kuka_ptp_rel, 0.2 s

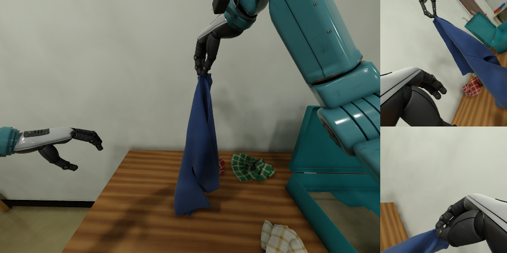R joints 110 11 -44 74 61 -96 25, 569 -43 582, 21 11 -97, 86 45 24, 0, tips 16 51 122, 23 62 125, 4 60 124. L joints 27 67 7 115 101 -65 -20, 467 308 363, 29 -30 -91, -62 66 -42, 66, tips 15 -7 125, 21 -87 125, 4 -87 125. Torso joints 307. Base. Head 0 29. Camera 160 -1 630, 88 0 -48, 0 -100 0

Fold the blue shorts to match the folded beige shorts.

R: PTP_REL {A1 -0.61, A2 1.73, A3 0.82, A4 1.00, A5 0.73, A6 -0.37, A7 -1.08}
L: PTP_REL {A1 0.45, A2 0.01, A3 -0.50, A4 0.05, A5 -0.18, A6 0.06, A7 0.22}
SET_base({forward 0.1, left 12.5, turn_left -0.11})
